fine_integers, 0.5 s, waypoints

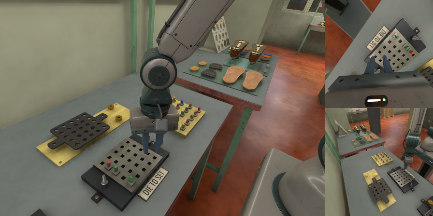R 419 85 89, -1 0 -100, 61 79 0, 22. Base. Camera 208 360 448, 48 -69 -55, -78 -62 9
41929,8487,8869,-10171,-29640,39,2189,0,0,0

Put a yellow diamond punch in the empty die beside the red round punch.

42653,1919,8609,-22229,-22084,-17,2189,-9,0,-3
